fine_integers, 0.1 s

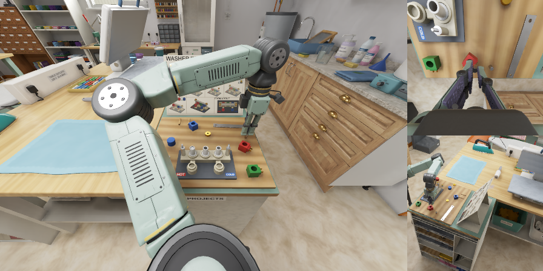R 624 -163 106, 1 0 -100, 100 0 1, 9. Base. Head 0 43. Camera 239 0 434, 73 0 -68, 0 -100 0
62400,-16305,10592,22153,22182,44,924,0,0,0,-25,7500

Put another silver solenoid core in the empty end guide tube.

59739,-11935,12078,22217,22228,3,701,2,4,-1,-35,7497
